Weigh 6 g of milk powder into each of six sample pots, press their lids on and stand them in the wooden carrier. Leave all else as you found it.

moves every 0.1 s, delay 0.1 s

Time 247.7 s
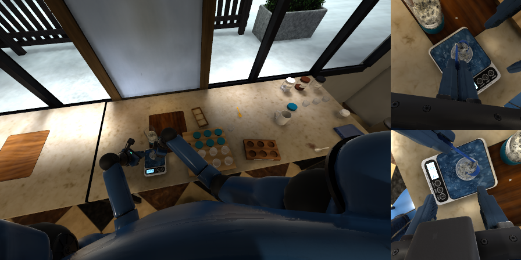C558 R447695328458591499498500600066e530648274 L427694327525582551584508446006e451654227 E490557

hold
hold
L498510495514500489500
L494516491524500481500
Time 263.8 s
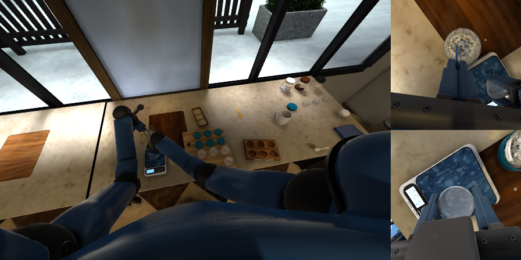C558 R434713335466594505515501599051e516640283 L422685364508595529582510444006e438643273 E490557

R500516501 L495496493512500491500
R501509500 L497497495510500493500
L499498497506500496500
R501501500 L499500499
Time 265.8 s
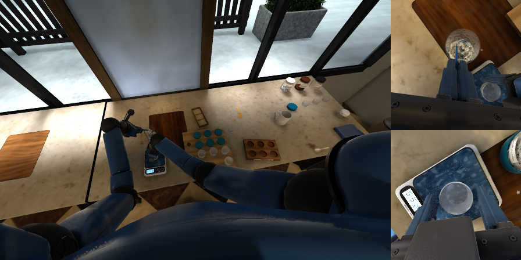C558 R434716335466594505515500599066e515639283 L419683361520587545583509446006e437648261 E490557

R523460487500492504500
R525464483500488505500
R520473486500489505500
R512483491500493504500
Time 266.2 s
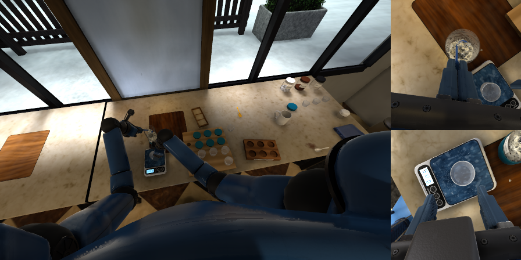C558 R445698329460592501502500600066e527647276 L419683361520587545583509446006e436648261 E490557

R505492496
L500500500
R500500500500499500500
hold
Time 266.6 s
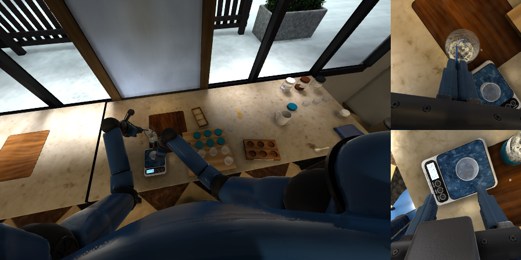C558 R447695328458591499498500600066e531649274 L419683361520587545583509446006e437648261 E490557

hold
L501492501498500501500
L502484502495500503500
L504474504492500506500
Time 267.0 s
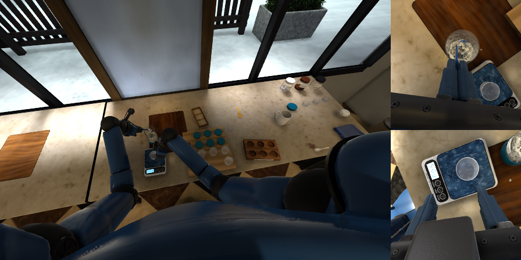C558 R447695328458591499497500600066e531649274 L419681361519588544583509445006e436648262 E490557

L505469503490500508500
L507476490491500507500
L509488475494500504500
L510498466495500503500
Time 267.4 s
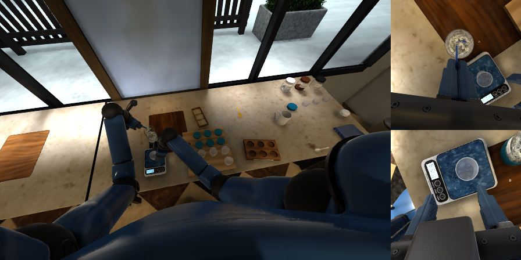C558 R447695327458591499497500600066e531648273 L422671358510594532582510444006e437645269 E490557

L509504463496500503500
L508514465499500501500
L507524468501500499500
L506530471502500498500
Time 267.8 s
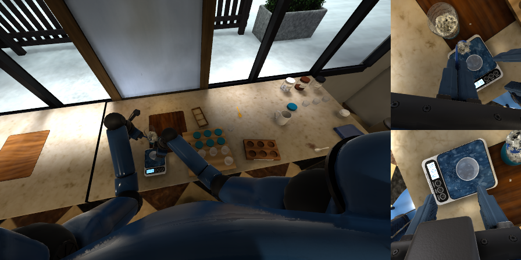C558 R447695328458591499497500600066e531649274 L426674344507595529582511444006e441650259 E490557

L506531474502500498500
L505530476503500498500
L504527477504500497500
L500519483508500493500
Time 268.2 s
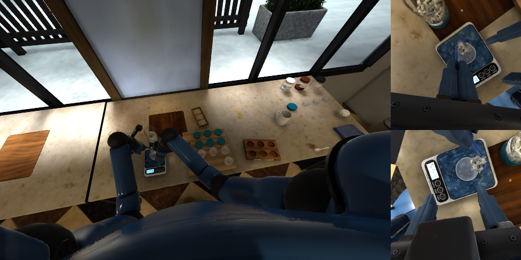C558 R447695328458591499497500600066e531649274 L429686333510594532582510444006e445654241 E490557

L496511489512500490500
L495508493514500490500
L496508494514500490500
L496509494514500489500
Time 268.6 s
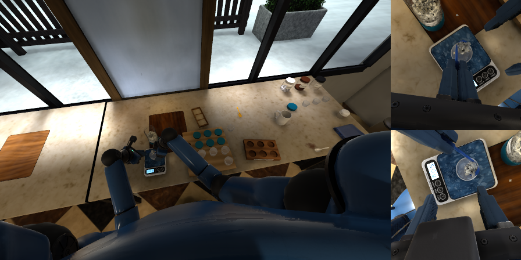C558 R447695328457591499497500600066e531649274 L428693328521586547584509446006e449654229 E490557

L496510494514500489500
L496510495514500489500
L496510495514500490500
L496511495514500490500
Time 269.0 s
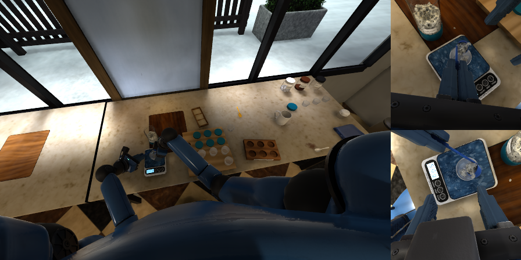C558 R447695328457591499497500600066e531649274 L426698325536567566585506448006e454654224 E490557

L497511496514500489500
L497510496514500489500
L497510496514500490500
L498511497514500489500
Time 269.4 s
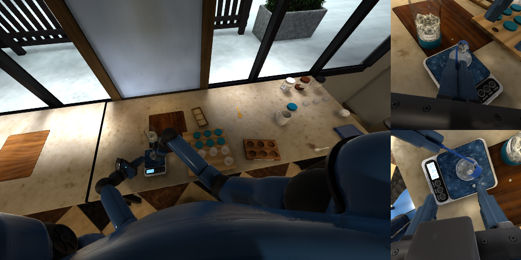C558 R447695328458591499497500600066e531649274 L424703323544544578586504449006e455654225 E490557

L499510498514500489500
L498509498514500490500
L499508498513500489500
L499508498513500489500
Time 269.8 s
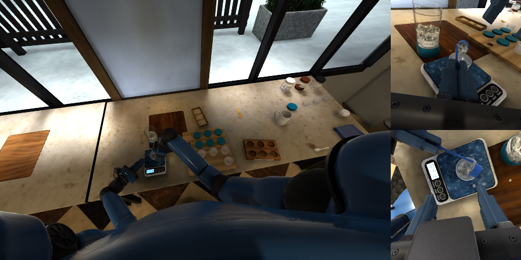C558 R447695328458591499497500600066e531649274 L423707322549519585586501450006e450654230 E490557

L499507499513500490500
L500506499512501491500
L501505500509501493500
L504503504505500496500
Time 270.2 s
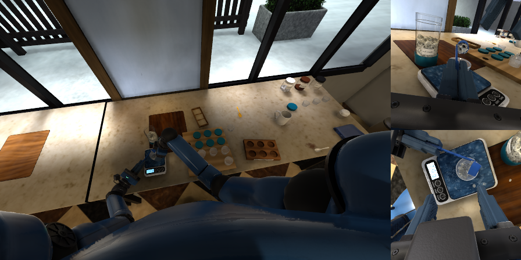C558 R447695328458591499497500600066e531649274 L423710321550494586586499449006e438653239 E490557

L506501506
L500500498
L493499490
L498499496
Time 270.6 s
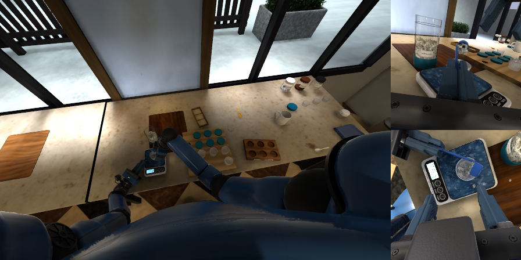C558 R447695328457591499497500600066e531649274 L423710322550491586586498450006e433652242 E490557

L505500506
L503500504
L498500498
hold
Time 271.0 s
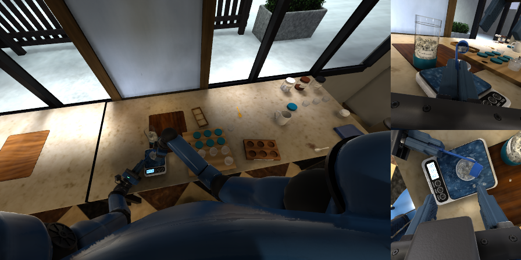C558 R447695328458591499497500600066e531649274 L424710322550491586586498449006e434652242 E490557

hold
hold
hold
L500497499496500503500
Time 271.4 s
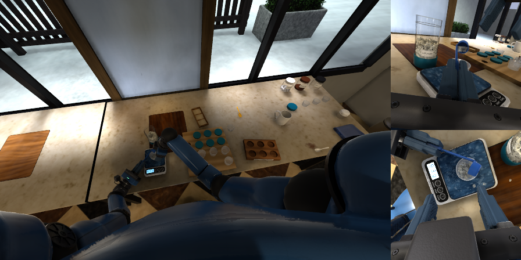C558 R447695328458591499497500600066e531649274 L423710322550491586586498449006e433652242 E490557

L500494499491500507500
L500491499488500509500
L500488499487500510500
L500488500486500511500
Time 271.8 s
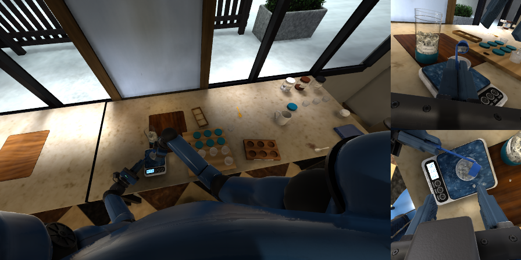C558 R447695328458591499497500600066e531649274 L423707321551509586586500449006e443654234 E490557

L500488502486500511500
L501487503486500511500
L501485504486500511500
L500478510487500511500
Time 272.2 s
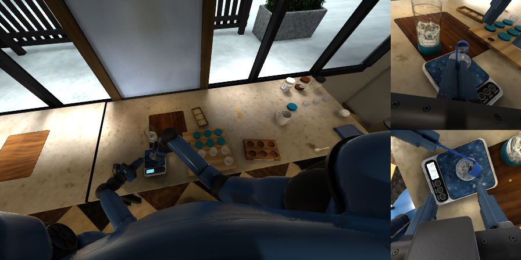C558 R447695328458591499497500600066e531649274 L423703322548533582586502449006e453654227 E490557

L499470516487500511500
L498465520486500511500
L497463522486500511500
L498463523486500511500
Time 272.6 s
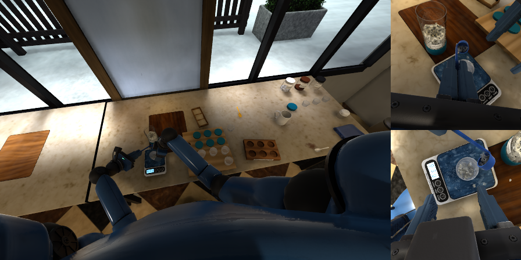C558 R447695328457591499497500600066e531649274 L423691328540557572585506448006e452654227 E490557

L498464524486500510500
L499468527486500510500
L499474530486500511500
L498483538485500511500
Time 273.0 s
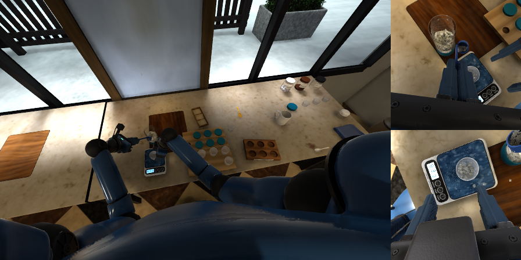C558 R447695328458591499497500600066e531649274 L422674341527579555584508446006e443654240 E490557

L497490545485500511500
L497496545487500511500
L499501539487500510500
L502508526487500510500
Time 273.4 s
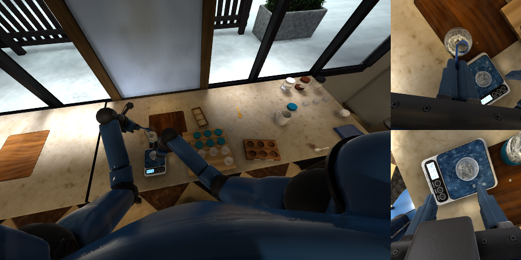C558 R447695327458591499497500600066e531649274 L420671359513592536583510444006e437647265 E490557

R500499499 L505515515487500511500
L507520509486500512500
L508522508486500511500
L508525508488500510500
